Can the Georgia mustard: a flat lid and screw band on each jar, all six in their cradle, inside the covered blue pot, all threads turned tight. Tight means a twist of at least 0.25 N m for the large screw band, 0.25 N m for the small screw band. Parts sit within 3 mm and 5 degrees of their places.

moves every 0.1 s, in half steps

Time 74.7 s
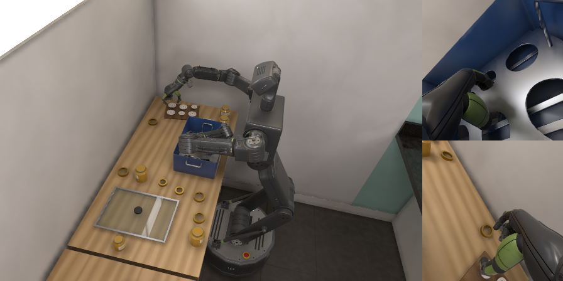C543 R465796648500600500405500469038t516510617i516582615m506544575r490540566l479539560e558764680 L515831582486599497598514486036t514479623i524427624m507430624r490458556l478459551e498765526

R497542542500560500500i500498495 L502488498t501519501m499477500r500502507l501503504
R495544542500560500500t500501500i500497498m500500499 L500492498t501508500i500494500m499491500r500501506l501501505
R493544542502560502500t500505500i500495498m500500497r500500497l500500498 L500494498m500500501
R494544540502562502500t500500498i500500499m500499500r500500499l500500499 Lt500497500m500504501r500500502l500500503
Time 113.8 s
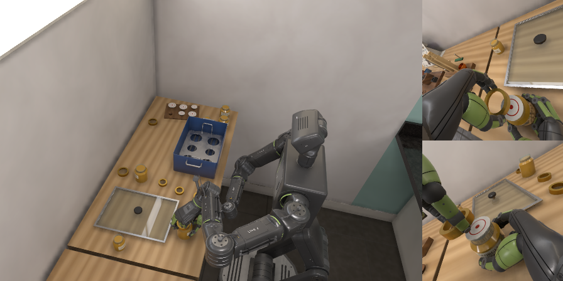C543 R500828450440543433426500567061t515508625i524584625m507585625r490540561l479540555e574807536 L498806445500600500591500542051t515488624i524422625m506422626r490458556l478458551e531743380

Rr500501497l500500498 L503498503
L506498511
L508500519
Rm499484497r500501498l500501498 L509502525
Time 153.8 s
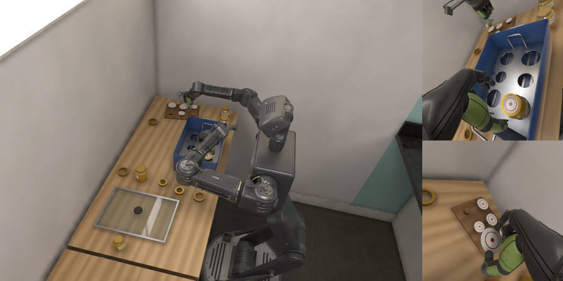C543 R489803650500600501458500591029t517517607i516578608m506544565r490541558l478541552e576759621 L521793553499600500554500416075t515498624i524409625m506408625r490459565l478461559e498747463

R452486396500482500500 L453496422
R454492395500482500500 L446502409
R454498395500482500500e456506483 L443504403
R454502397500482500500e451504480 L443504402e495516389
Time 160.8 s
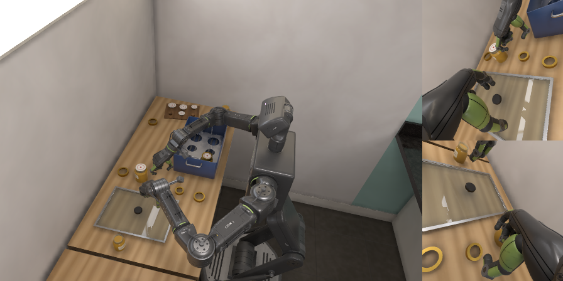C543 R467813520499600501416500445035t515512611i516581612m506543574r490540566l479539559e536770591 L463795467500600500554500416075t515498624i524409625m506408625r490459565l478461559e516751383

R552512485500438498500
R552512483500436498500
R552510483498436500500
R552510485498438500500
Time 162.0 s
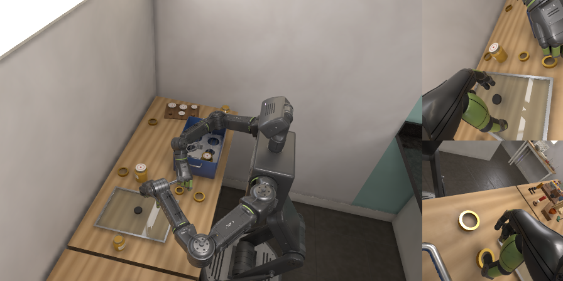C543 R499821509499600499539500408035t515512611i516581612m506543574r490540566l479539559e534775587 L463795467500600500554500416075t515498624i524409625m506408625r490459565l478461559e516751383

R554512485500440500500
R556512484500448500500
R556512484502458500500
R548510486502474500500
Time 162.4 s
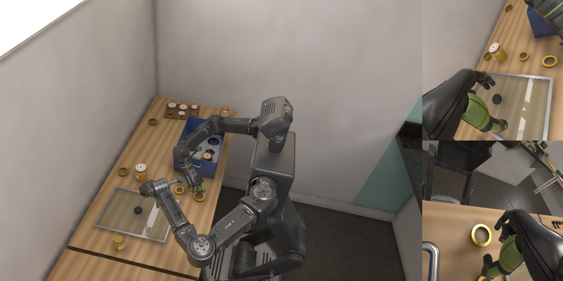C543 R511824505499600500571500429035t515512611i516581612m506543574r490540566l479539559e532777581 L463795467500600500554500416075t515498624i524409625m506408625r490459565l478461559e516751383

R537506490
R522504496500498500500
hold
hold
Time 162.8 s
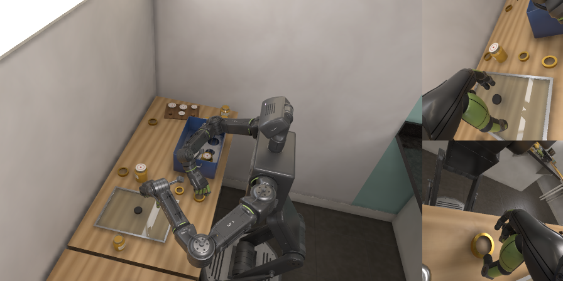C543 R516825503499600500574501433035t515512611i516581612m506543574r490540566l479539559e532779581 L463795467500600500554500416075t515498624i524409625m506408625r490459565l478461559e516751383

hold
Rt500500501i500501501m500500501
Rt501496507i501507508m500501512
Rt502488512i503516513m499515535
Rt500481511i505519510m499537546
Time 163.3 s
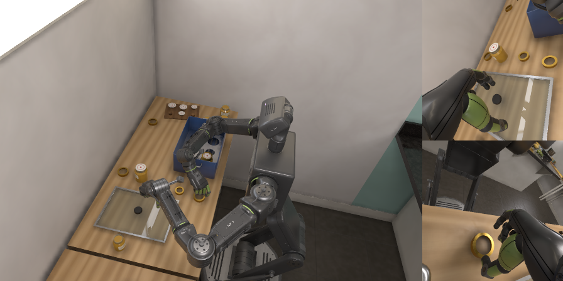C543 R515825503499600500574500433045t516507618i516590621m506545590r490540566l479539559e532779581 L463795467500600500554500416075t515498624i524409625m506408625r490459565l478461559e516751383

Rt498481505i505513504m501557536
Rt501488500i505505501m501543516
Rt500495499i504503499m501528502
Rm500512499
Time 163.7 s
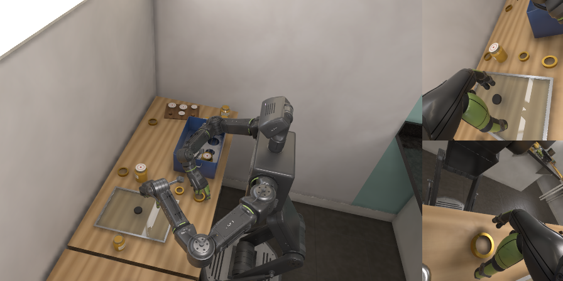C543 R515825503499600500574500433096t516489623i523603625m506600626r490540566l479539559e532779581 L463795467500600500554500416075t515498624i524409625m506408625r490459565l478461559e516751383

Rt499499500
hold
hold
R502510500t500512501i500493499m500489500e497498496
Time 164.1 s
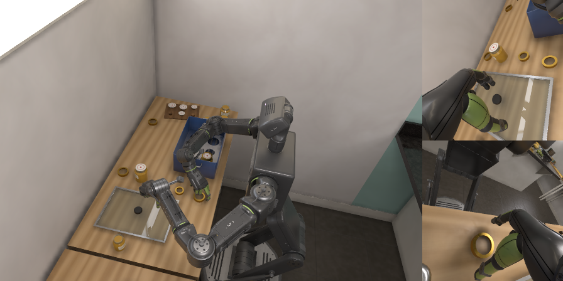C543 R515825503499600500574500433096t515488623i524601626m506606625r490540566l479539559e532779581 L463795467500600500554500416075t515498624i524409625m506408625r490459565l478461559e516751383

R502524498i500491499m500487500
R500532498500500498500t500512501i500491499m500488500
R502532500t500506501i500502501m500498501
R502524502t500497499i500500501m500498501
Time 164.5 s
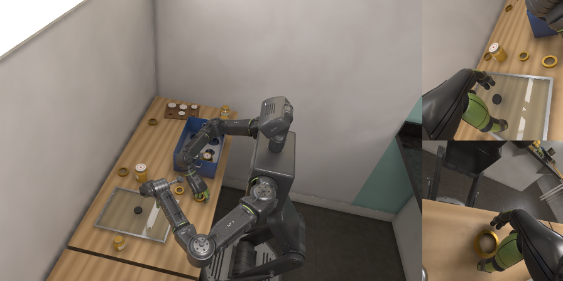C543 R515832503501600500574500433079t515501625i524595626m506594626r490540566l479539559e533781580 L463795467500600500554500416075t515498624i524409625m506408625r490459565l478461559e516751383

R502516502t500502500i500496500m500497500
R502508502t500514500i500488499m500490499r500500498l500500498
Rt501527499i499486499m500486498r500500497
Rt500499500i500502500m500501500r500500501l500500501
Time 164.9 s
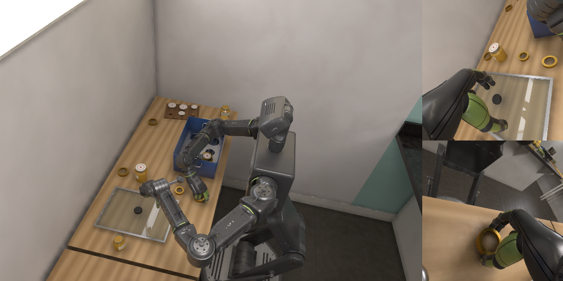C543 R515834503500600500574500433054t516515625i523583625m506584625r490540564l479539558e533782579 L463795467500600500554500416075t515498624i524409625m506408625r490459565l478461559e516751383

Rt500488499i500509500m501507501r500500502
Rt499485499i501510500m501509501
Rt500504499i500491500m500490500
Ri500489500m500488500
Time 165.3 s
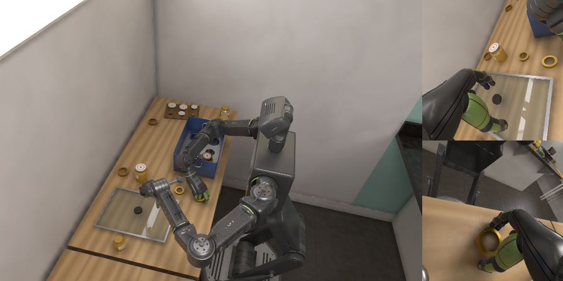C543 R515834503500600500574500433065t515506625i524586626m506585626r490540566l479539560e533782579 L463795467500600500554500416075t515498624i524409625m506408625r490459565l478461559e516751383

Rt500510500m500488500
Rt500510500i500490500m500489500
R502494502t500501500i500499500m500498500
R502482502t501513499i500495499m500494498r500500498l500500498
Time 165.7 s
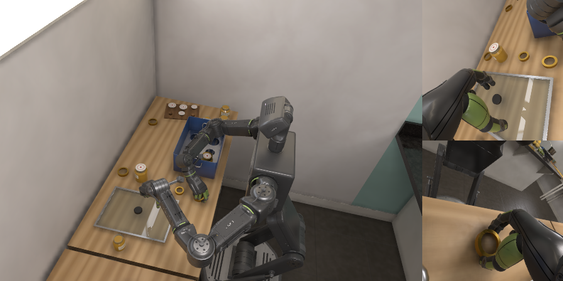C543 R515833503500600500574500433055t515509625i524579626m506579626r490540566l479539560e533782579 L463795467500600500554500416075t515498624i524409625m506408625r490459565l478461559e516751383

R502472502t501526496i499491498m500490496r500500497
R502468502t502531494i499487498m499486496l501500497
R502472502m499486496r500500497
R502484502t502531493i498484497m500482495r500500497l501501497
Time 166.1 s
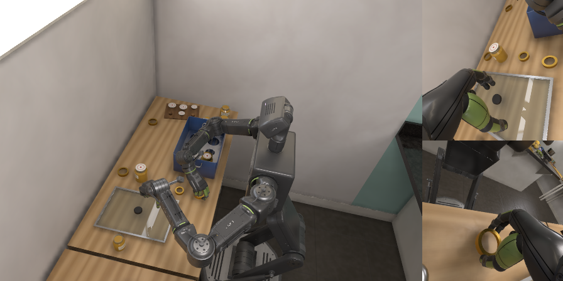C543 R515828503500600500574500433051t516513624i524579625m506579625r490540562l479539557e532780580 L463795467500600500554500416075t515498624i524409625m506408625r490459565l478461559e516751383

Rr500500497
Rr500500497l500500498
Rr500500497l500500498
R502492502 L501500506500498500500t500508500i499492500m500492500
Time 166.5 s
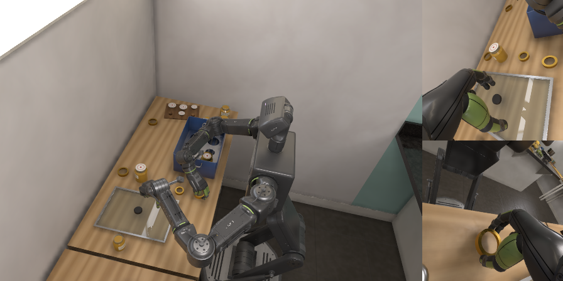C543 R515827503500600500574500433051t515512624i524578625m506578625r490540559l479540553e532779580 L463795467500600500554500416075t515498624i524408625m506408625r490459565l478461559e516751383

R501474504r500501498l500501498 L496506521500490500500t500511500i499491501m500489500
R496452511 L491514537500480500500
R489432525 L489516545498464500500i500496500
R482420541r499501499l500501499e495454524 L489516545500450502500
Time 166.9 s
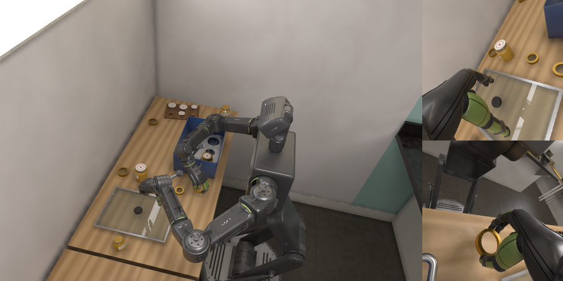C543 R513816506500600500574500433051t515512624i524578625m506578625r490541557l479541552e531775582 L460799475501600500570499428096t515509624i523399626m506398625r490459565l478461559e512752388

R473418557e500452531 L489514545500442502500
R468422570e505452534 L489514543502438500500
R461426578r500501499 L489514543502436502500
R459430580 L488514541504436501500
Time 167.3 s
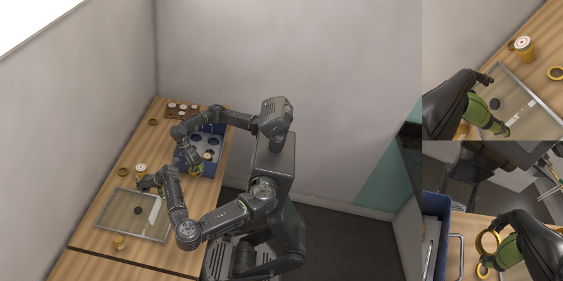C543 R505800521500600500574500433051t515512624i524578625m506578625r490542556l478542551e532765589 L457802484500600502594501466096t515509624i523399626m506398625r490459565l478461559e505754399

R460434582 L488516541508436498500
R461438578 L488516541510436500500e471518576
R467444568e503456514 L490514541513438501500e476516572
R474454554e502448512 L490514539519440502500e483522565
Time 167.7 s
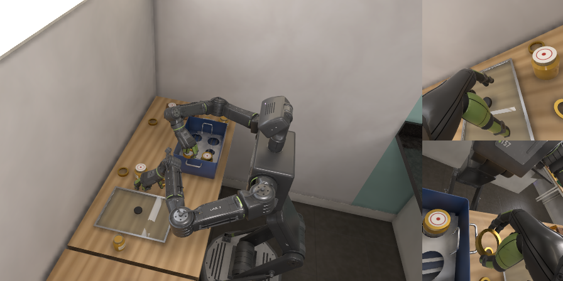C543 R497788537500600499574499433051t515512624i524578625m506578625r490542556l478542551e533757593 L454806493498599510599501512096t515509624i523399626m506398625r490459565l478461559e498758414

R481466539e502450508 L491516537526442507500e491530553
R489478525500500500500e501464504 L493518534533448512500
R496488511e500480500 L493518534541456518500
L493520534548464523500
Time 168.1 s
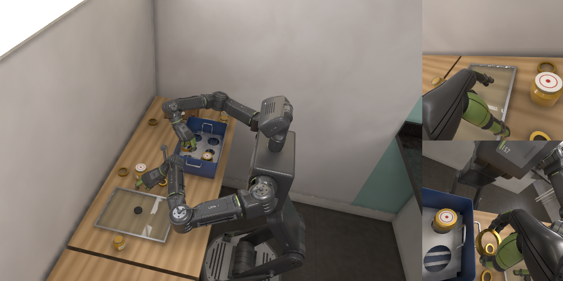C543 R495784542500600499574499433051t515512624i524578625m506578625r490542556l478542551e534749595 L451810502482593532588501547096t515509624i523399626m506398625r490459565l478461559e498765422

R502498498 L495520534551474528500
L495522536552484532500
L493522534552490534500
L493522534552494534500e528562496
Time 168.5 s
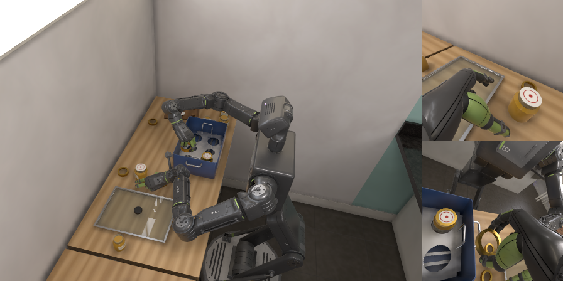C543 R495784542500600499574499433051t515512624i524578625m506578625r490542556l478542551e534749595 L448814510458568560582500558096t515509624i523399626m506398625r490459565l478461559e502779421

L493524534545498531500e531564504
L494526532536500525500e539574512
L497528523524500517500e540568516
L499526515512500510500e532550516
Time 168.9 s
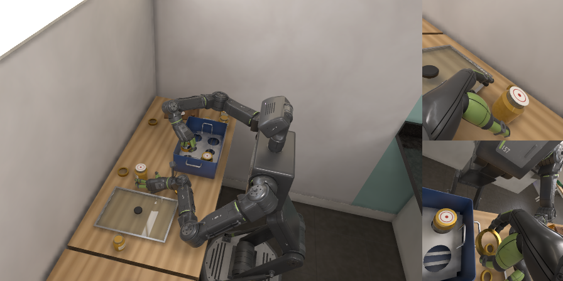C543 R495784542500600499574499433051t515512624i524578625m506578625r490542556l478542551e534749595 L446819517448545573581500558096t515509624i523399626m506398625r490459565l478461559e510793423

L499514506505500505500
hold
hold
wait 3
R502498498 L501496496
